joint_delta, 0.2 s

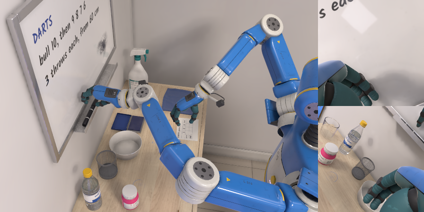R joints 132 80 -114 131 88 -49 59, 484 -129 249, 0 1 -100, 94 35 1, 37, tips 15 21 124, 24 72 125, 6 73 126. L joints 103 36 -78 69 38 -57 91, 806 -9 387, 63 -20 -75, -78 -23 -59, 27, tips 15 -26 124, 21 -68 126, 4 -67 126. Torso joints 528. Base. Camera 394 779 1149, 16 -72 -67, -97 -23 2

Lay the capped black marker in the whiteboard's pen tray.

R500500500500500500500501t500500500i500500500 L518544519601513431514501t500500500i500499500m500499500 B500500500
